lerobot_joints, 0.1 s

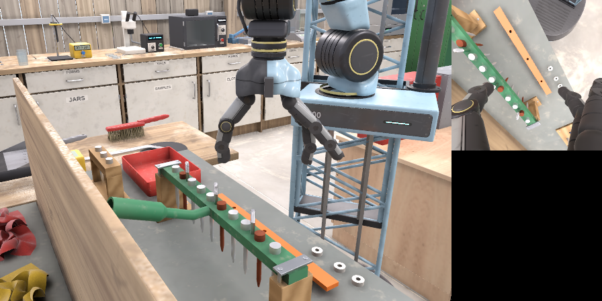R joints 46 17 43 127 -17 42 -102, 538 -71 220, 0 0 -100, -33 94 0, 132, tips 0 -79 176, 30 124 158, 0 76 178, -30 124 157. Torso joints 523. Camera 1210 144 495, -85 -38 -36, -40 92 -1
{"j1.pos": 46.3, "j2.pos": 16.8, "j3.pos": 42.6, "j4.pos": 126.9, "j5.pos": -16.8, "j6.pos": 42.0, "j7.pos": -101.7, "grip.pos": 86, "thumb_x.pos": 0.0, "thumb_y.pos": -79.2, "thumb_z.pos": 176.4, "index_x.pos": 30.3, "index_y.pos": 124.0, "index_z.pos": 157.7, "middle_x.pos": 0.0, "middle_y.pos": 75.7, "middle_z.pos": 178.5, "ring_x.pos": -30.3, "ring_y.pos": 124.3, "ring_z.pos": 156.9, "t1.pos": 523.3}

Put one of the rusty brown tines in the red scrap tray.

{"j1.pos": 39.9, "j2.pos": 17.9, "j3.pos": 37.0, "j4.pos": 124.0, "j5.pos": -15.6, "j6.pos": 42.8, "j7.pos": -81.2, "grip.pos": 77, "thumb_x.pos": 0.0, "thumb_y.pos": -73.2, "thumb_z.pos": 176.4, "index_x.pos": 30.3, "index_y.pos": 125.2, "index_z.pos": 157.3, "middle_x.pos": 0.0, "middle_y.pos": 65.8, "middle_z.pos": 178.5, "ring_x.pos": -30.3, "ring_y.pos": 124.7, "ring_z.pos": 156.5, "t1.pos": 523.3}
